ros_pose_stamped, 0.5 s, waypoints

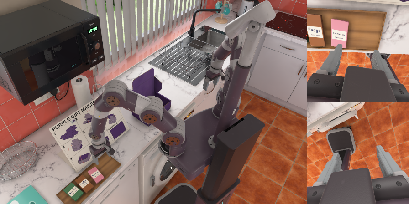R 275 -311 1182, 7 -1 -100, -1 -100 1, 80. L 307 447 1026, 1 -1 -100, 10 -100 1, 67. Base. Camera -424 696 2137, 57 -45 -69, -61 -79 2
right_pose: {position: {x: 0.2748, y: -0.3108, z: 1.1819}, orientation: {x: 0.999, y: -0.004, z: 0.034, w: 0.007}}
right_gripper: {position: 0.0799}
left_pose: {position: {x: 0.3070, y: 0.4472, z: 1.0264}, orientation: {x: 0.999, y: 0.049, z: 0.003, w: 0.004}}
left_gripper: {position: 0.0673}
base: {forward: 0.0000, left: 0.0000, turn_left: 0.000}

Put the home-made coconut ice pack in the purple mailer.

right_pose: {position: {x: 0.2752, y: -0.3101, z: 1.1820}, orientation: {x: 0.999, y: -0.004, z: 0.034, w: 0.009}}
left_pose: {position: {x: 0.3077, y: 0.5049, z: 1.0080}, orientation: {x: 0.999, y: 0.050, z: 0.001, w: -0.002}}
base: {forward: 0.0000, left: 0.0001, turn_left: 0.000}
